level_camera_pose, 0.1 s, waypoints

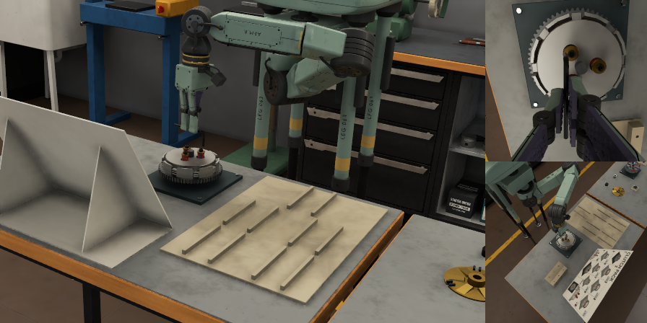R -96 521 1482, -4 100 -4, -58 -6 -82, 4. Base. Camera 655, 2 38 92, 100 -5 0
R476630621496600496442494418004 B500500500

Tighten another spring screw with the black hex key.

R475632619496600495442494419000
